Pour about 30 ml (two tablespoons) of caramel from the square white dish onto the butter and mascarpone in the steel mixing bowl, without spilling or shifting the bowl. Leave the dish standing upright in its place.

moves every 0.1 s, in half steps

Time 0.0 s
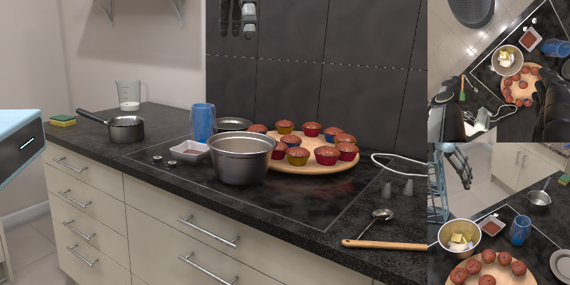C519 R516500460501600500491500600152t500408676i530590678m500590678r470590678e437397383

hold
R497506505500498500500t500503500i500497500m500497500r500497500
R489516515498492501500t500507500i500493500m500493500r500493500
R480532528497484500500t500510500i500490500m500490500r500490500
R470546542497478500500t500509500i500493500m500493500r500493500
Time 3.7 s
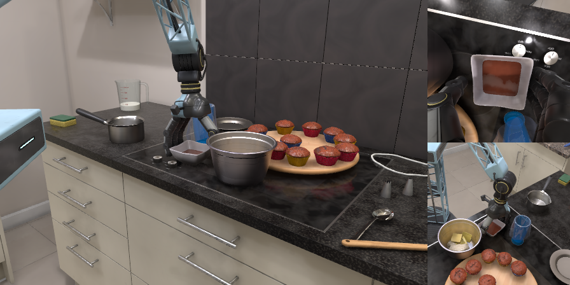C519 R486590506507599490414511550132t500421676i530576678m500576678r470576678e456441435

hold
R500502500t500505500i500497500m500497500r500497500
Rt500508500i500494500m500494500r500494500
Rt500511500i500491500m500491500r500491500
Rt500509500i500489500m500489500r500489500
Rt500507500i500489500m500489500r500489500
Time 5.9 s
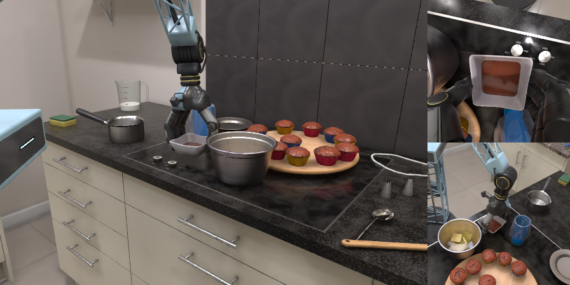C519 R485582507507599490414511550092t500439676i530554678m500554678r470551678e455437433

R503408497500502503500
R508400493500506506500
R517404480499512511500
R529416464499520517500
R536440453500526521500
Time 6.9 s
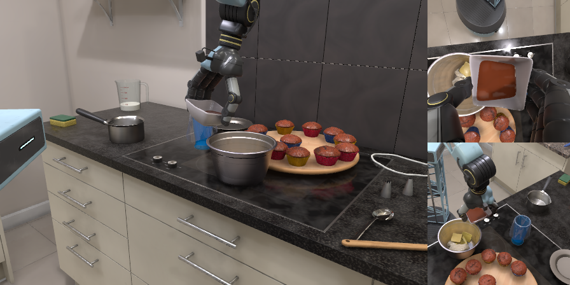C519 R500555487473596494439487578092t500438676i530554678m500554678r470551678e468426408

R534498454500524521500e536514471
R527498463499520517500
R520496472498514513500
R515498481499510508500
hold
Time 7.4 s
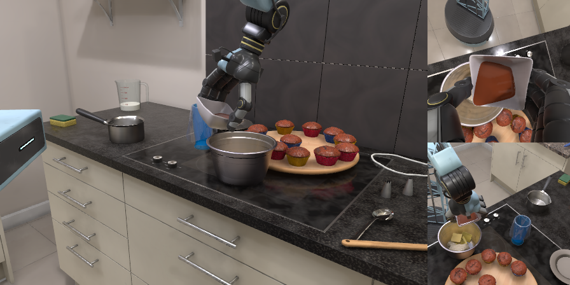C519 R505555479461592499453481586092t500438676i530554678m500554678r470551678e475429402

R500498497
hold
hold
R502498499501500504500
R502498499502500509500
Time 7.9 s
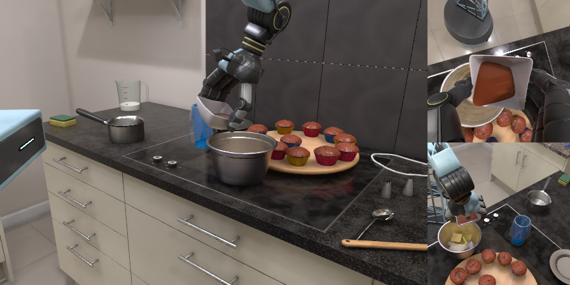C519 R505555479459591500453479586092t500438676i530554678m500554678r470551678e476429401

R503498497503500513500
R505496496505500517500
R507494496506500522500
R507496496507500523500
R507498496506500522500
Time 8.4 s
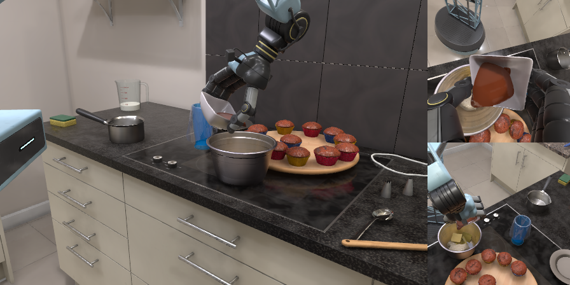C519 R506554479444582504458467585092t500438676i530554678m500554678r470551678e484436398

R506498498504500520500
R504496499505500514500
R504498499502500509500
R502498499501502504500
hold
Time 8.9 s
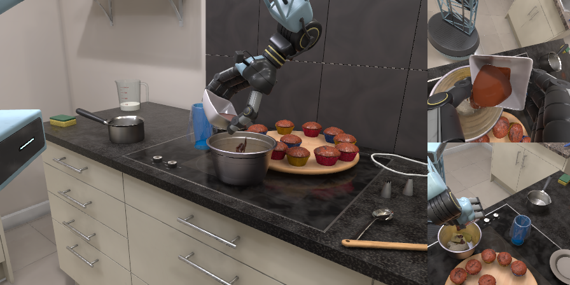C519 R507554478436577506462461584092t500438676i530554678m500554678r470551678e490442397

hold
hold
hold
hold
hold
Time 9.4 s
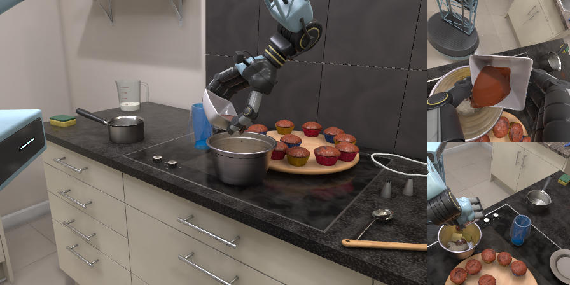C519 R507554478436577506462461584092t500438676i530554678m500554678r470551678e490442396

hold
hold
R496498498496500490500
R492500499493500477500
R487500503491498468500
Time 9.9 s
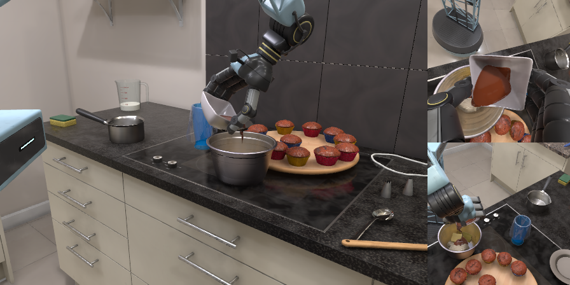C519 R506555478442582504459467585092t500438676i530554678m500554678r470551678e486438397

R487500503491498465500
R491502502490500464500
R493502501490500464500
R493504501491500465500
R493506501491500465500
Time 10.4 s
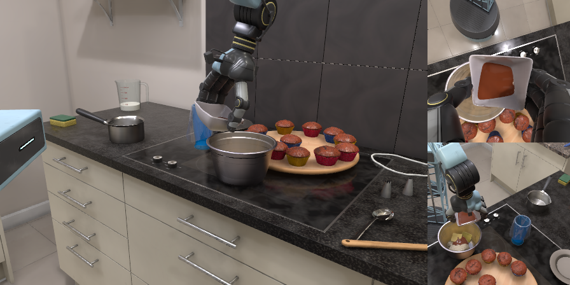C519 R505556479474596495451491587092t500438676i530554678m500554678r470551678e471425403

R494504500490500464500
R496504501490498464500
R498504501492498470500
R500502500494500478500
R500500497
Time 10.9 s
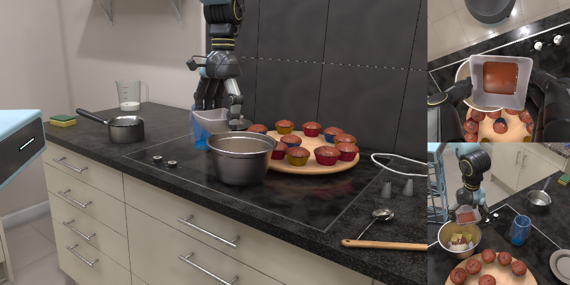C519 R505558479499599488451510587092t500438676i530554678m500554678r470551678e456419410

R499498498499500496500
hold
R500498500
hold
hold
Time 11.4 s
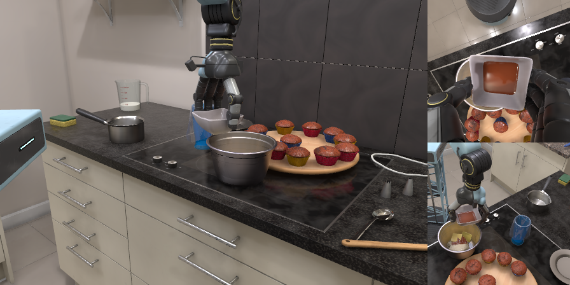C519 R505558479500599488452510587092t500438676i530554678m500554678r470551678e455419411

hold
hold
hold
hold
hold
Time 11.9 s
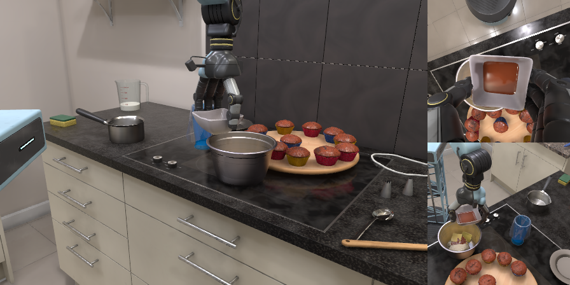C519 R505558479500599488452510587092t500438676i530554678m500554678r470551678e455419411

hold
hold
hold
hold
hold
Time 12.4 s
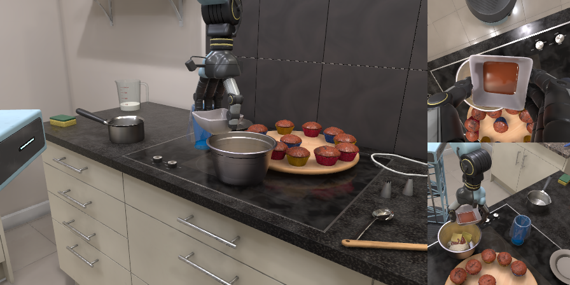C519 R505558479500599488452510587092t500438676i530554678m500554678r470551678e455419411

hold
hold
hold
hold
hold
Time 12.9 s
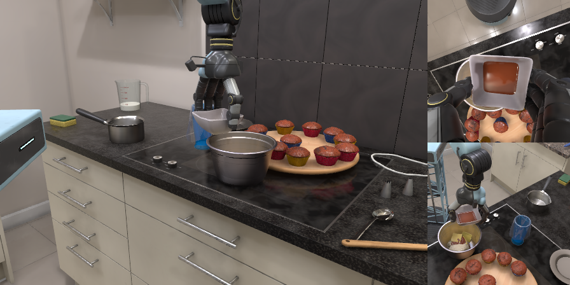C519 R505558479500599488452510587092t500438676i530554678m500554678r470551678e455419411

hold
hold
hold
hold
hold
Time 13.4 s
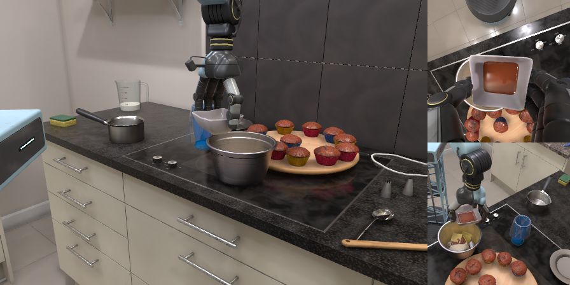C519 R505558479500599488452510587092t500438676i530554678m500554678r470551678e455419411

hold
hold
hold
hold
hold
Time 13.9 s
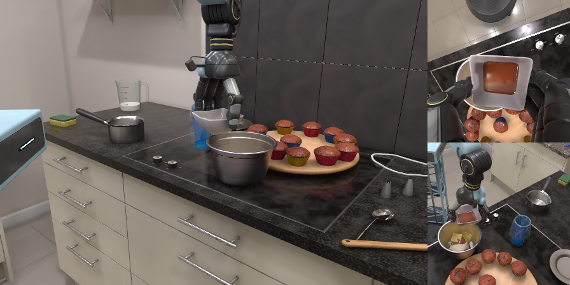C519 R505558479500599488452510587092t500438676i530554678m500554678r470551678e455419411

hold
hold
hold
hold
hold
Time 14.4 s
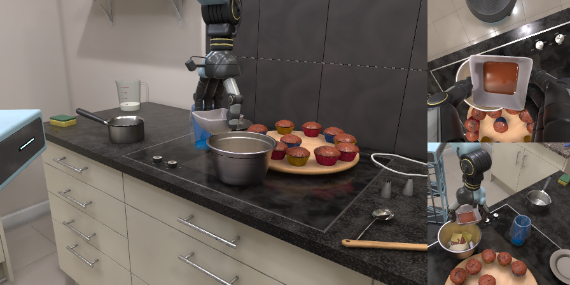C519 R505558479500599488452510587092t500438676i530554678m500554678r470551678e455419411

hold
R500498500500500503500
R500496500501500507500
R502496499502500511500
R500494497505500514500
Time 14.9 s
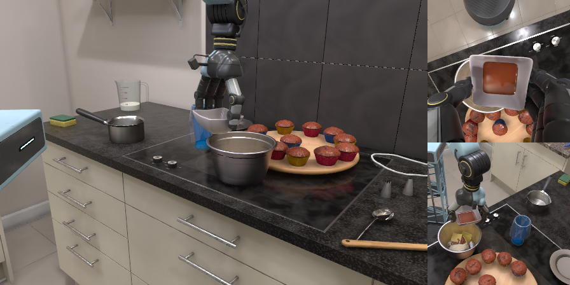C519 R505558479494599489451507587092t500438676i530554678m500554678r470551678e458420410

R500494500506500519500
R502492499507500523500
R503492500507500523500
R503492497507500523500
R503492497507500523500
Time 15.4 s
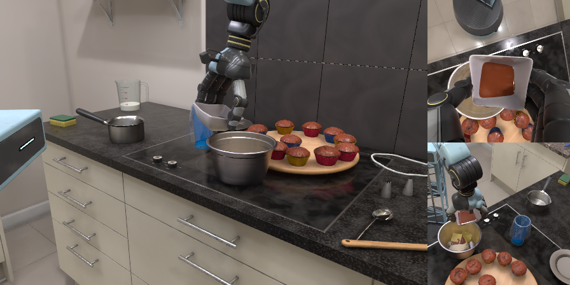C519 R504556479475597495451491587092t500438676i530554678m500554678r470551678e467423404

R504494499507500526500
R507494499507500526500
R506496498507500523500e538528488
R506496498507500523500
R504496499507500523500
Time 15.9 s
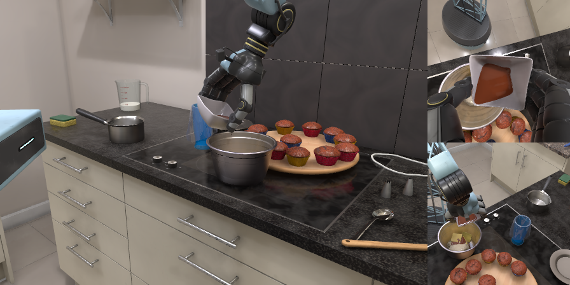C519 R505555479454589501454476585092t500438676i530554678m500554678r470551678e478431400

R507496496505502524500
R507496496505502524500
R506496498506500519500
R506498498506500516500
R504498499503500513500
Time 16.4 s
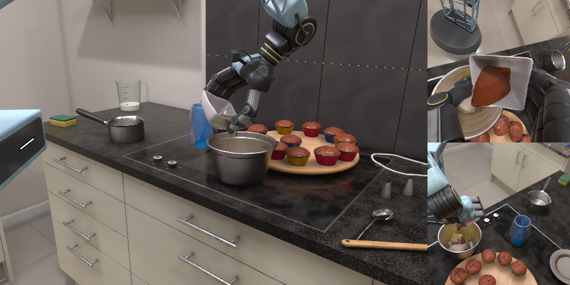C519 R506554478439579505460463584092t500438676i530554678m500554678r470551678e488439397

R503498497502500509500
hold
R499498498
hold
hold
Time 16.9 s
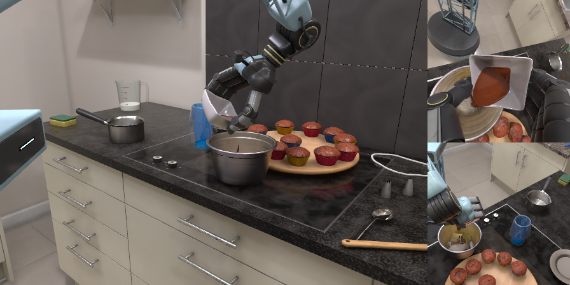C519 R507554478437577506461462584092t500438676i530554678m500554678r470551678e489441396

R497500500496500490500
R493500501493500477500
R487500503491500468500
R487500503491500465500
R491502502491500465500
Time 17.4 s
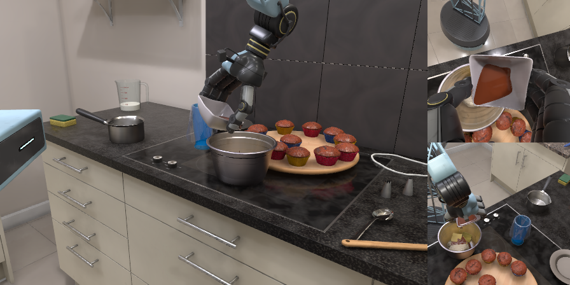C519 R505555479457590500454478586092t500438676i530554678m500554678r470551678e480432400

R493502501491500465500
R493504501488500465500
R493504501488500465500
R496506501491498465500
R497504500491498465500
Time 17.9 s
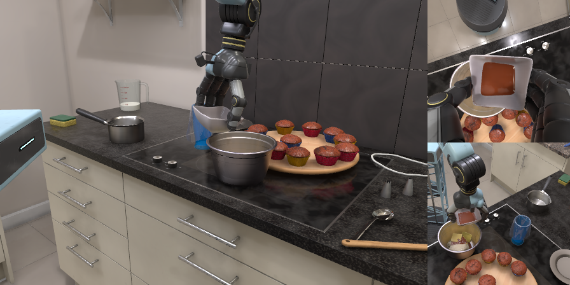C519 R505557479487599492451501587092t500438675i530554678m500554678r470551678e464422406

R499504498493500471500
R497502500494500478500
hold
R500498500499500496500
hold
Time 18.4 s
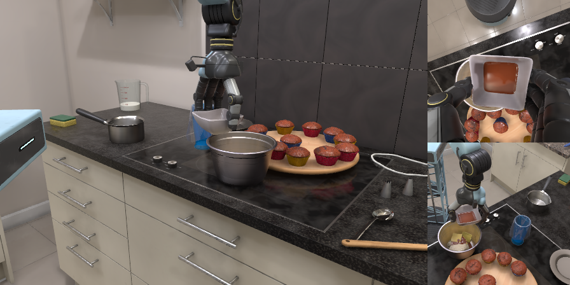C519 R505558479500599488452510587092t500438675i530554678m500554678r470551678e456419410

hold
hold
hold
hold
hold
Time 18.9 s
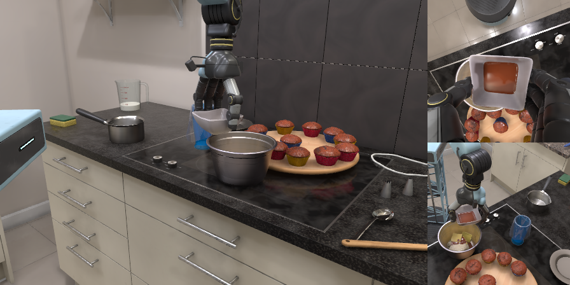C519 R505558479500599488452510587092t500438675i530554678m500554678r470551678e456419410

hold
hold
hold
hold
hold
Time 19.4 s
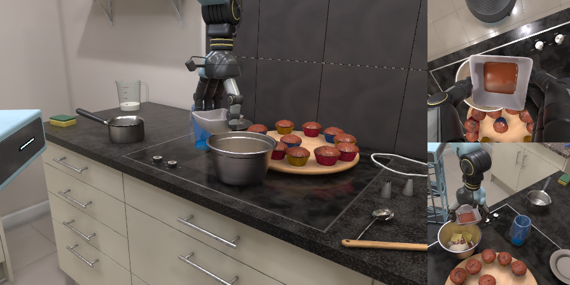C519 R505558479500599488452510587092t500438675i530554678m500554678r470551678e456419410

hold
hold
hold
hold
hold
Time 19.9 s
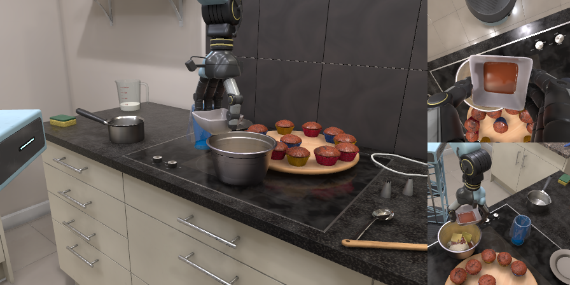C519 R505558479500599488452510587092t500438675i530554678m500554678r470551678e456419410

hold
hold
hold
hold
hold
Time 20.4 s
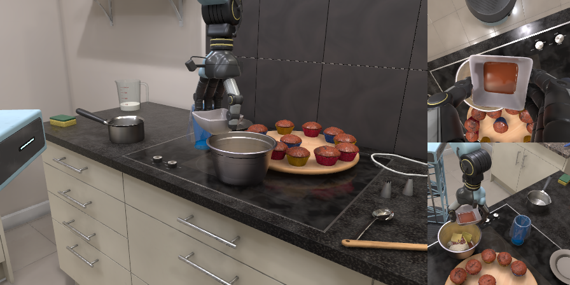C519 R505558479500599488452510587092t500438675i530554678m500554678r470551678e456419410

hold
hold
hold
hold
hold
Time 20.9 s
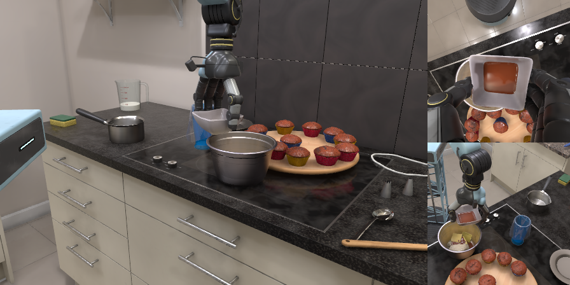C519 R505558479500599488452510587092t500438675i530554678m500554678r470551678e456419410

hold
hold
hold
hold
hold
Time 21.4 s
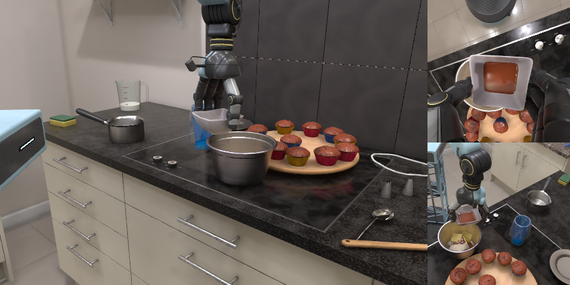C519 R505558479500599488452510587092t500438675i530554678m500554678r470551678e456419410

hold
hold
hold
hold
R494496508500494500500
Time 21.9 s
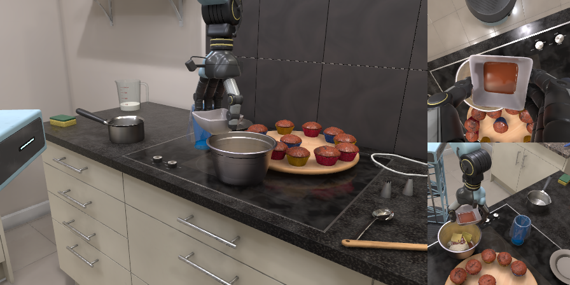C519 R504558479500599488451510587092t500438675i530554678m500554678r470551678e456419410

R486496518500488500500
R477496531500482500500
R470496542500478500500
R464494553500472500500e484508527
R456496559500466500500
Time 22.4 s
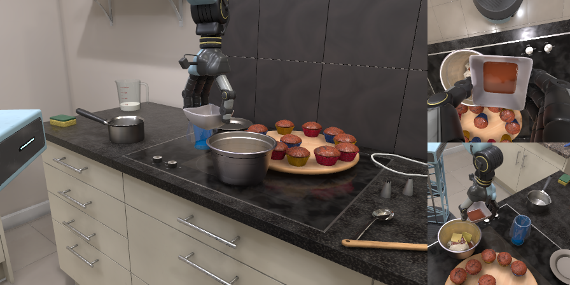C519 R497557490502599488434510575092t500438675i530554678m500554678r470551678e453420415

R453502562502464499500
R455514561502466499500
R458536558500468500500
R464562550500472500500
R475584532501482502500
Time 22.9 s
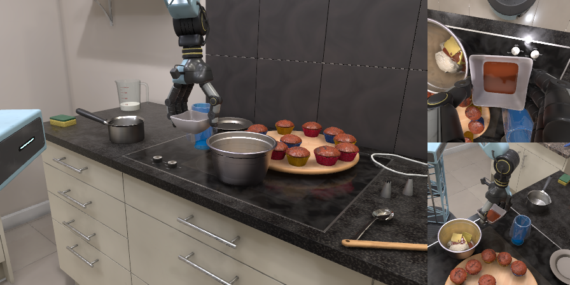C519 R486568506506599489415511552092t500438675i530554678m500554678r470551678e452427425

R489590515503492500500
R498586501
R499574498
R499554498
R500534497
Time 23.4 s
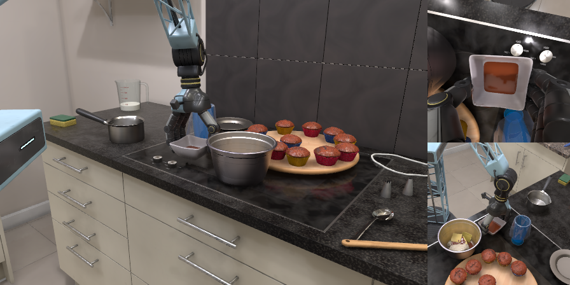C519 R485588507506599490414510551092t500438675i530554678m500554678r470551678e456439433

R500522497
R502514499
R502508499
hold
hold
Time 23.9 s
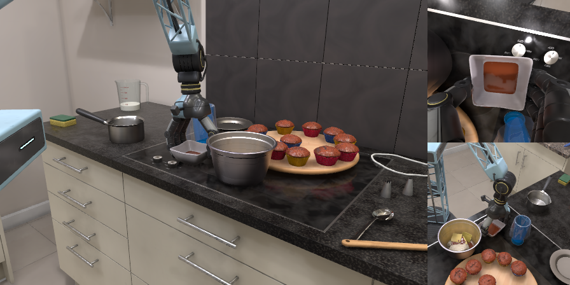C519 R486591506506599490414510551092t500438675i530554678m500554678r470551678e457441435

hold
hold
hold
R499500498t500509500i500494500m500494500r500495500
Rt500501500i500499500m500499500r500499500
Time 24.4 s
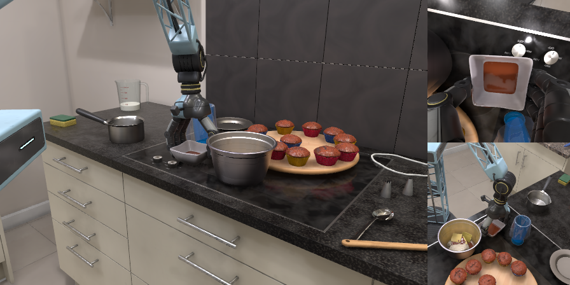C519 R486591506506599490414510551093t500438675i530554678m500554678r470551678e457441435

R500500500t500499500i500501500m500501500r500501500
Rr500501500
Rt500500501i500501500m500501500r500501500
Rt500499500i500501500m500501500r500502500
Rt500496500i500506500m500506500r500506500
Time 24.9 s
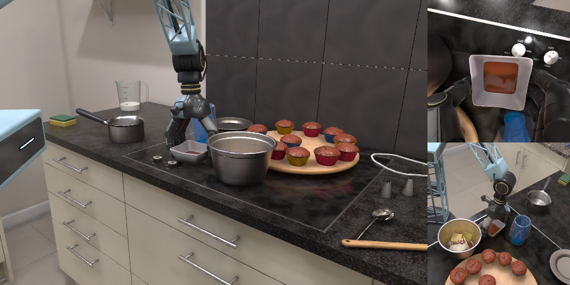C519 R486591507506599490414510551097t500435676i530556678m500556678r470553678e457441435

Rt500492500i500511500m500510500r500512500
Rt500490500i500512500m500512500r500514500
Rt500490500i500512500m500511500r500514500
R498492501t500490500i500511500m500511500r500513500
R497484503t500491501i500511500m500511500r500512500
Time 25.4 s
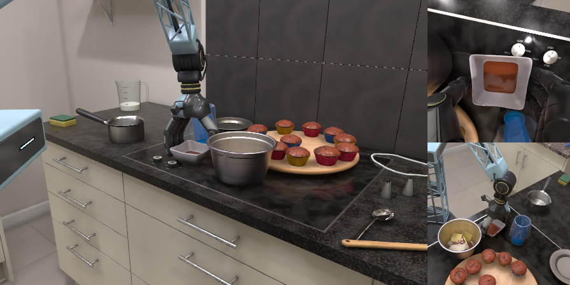C519 R485590507506599490414510551126t500423676i530573678m500572678r470572678e457441435

R494470505
R492458509t500496500
R485444519t500499500
R479436524t500501500
R480424523
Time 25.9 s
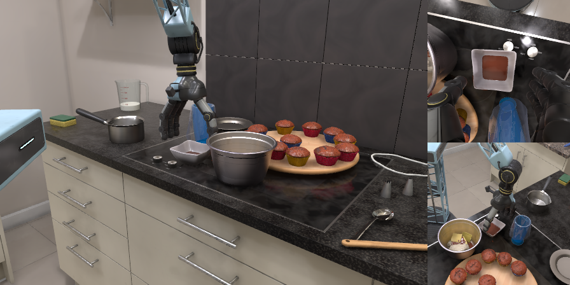C519 R482578511506599491414510551136t500419676i530579678m500578678r470578678e453435432

R488414516
R495412507
R498420501
R500434500e484472482
R500446500
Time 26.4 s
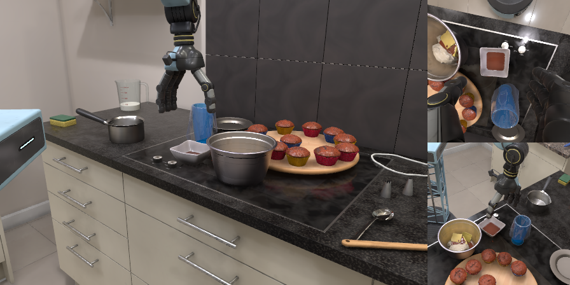C519 R481555513506599491414510551135t500419676i530579678m500578678r470578678e448426426

R500462500
R500474500
hold
R500496500
hold
